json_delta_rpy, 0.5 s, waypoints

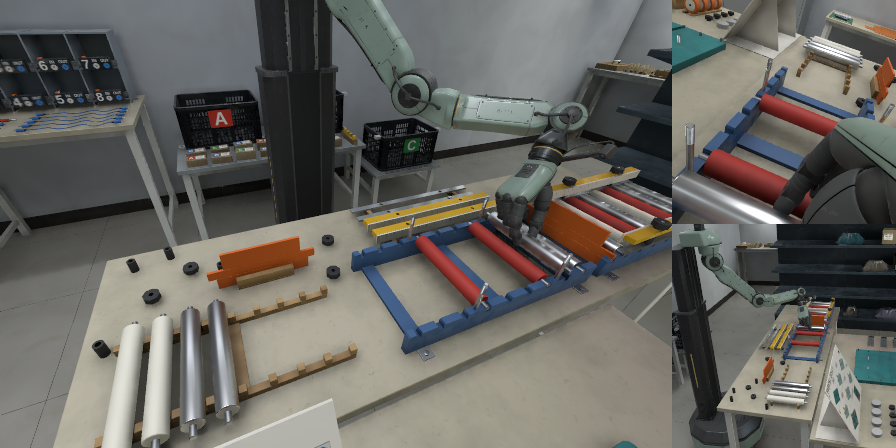R 659 229 72, 33 -1 -95, -9 -100 -2, 13, tips 22 35 148, 22 78 150, 8 54 76, -13 51 68. Base. Camera 937 -402 487, -71 38 -59, 46 89 2

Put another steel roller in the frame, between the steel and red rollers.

{"arm": {"position": {"x": -0.2, "y": 0.0, "z": -17.2}, "rotation": {"roll": 0.0, "pitch": 0.2, "yaw": 0.0}, "grip": 0.00, "thumb": {"thumb_x": 3.8, "thumb_y": 28.8, "thumb_z": -10.7}, "index": {"index_x": 3.4, "index_y": -29.7, "index_z": -11.2}, "middle": {"middle_x": 0.0, "middle_y": 0.1, "middle_z": 0.0}, "ring": {"ring_x": 0.0, "ring_y": 0.0, "ring_z": -0.1}}}
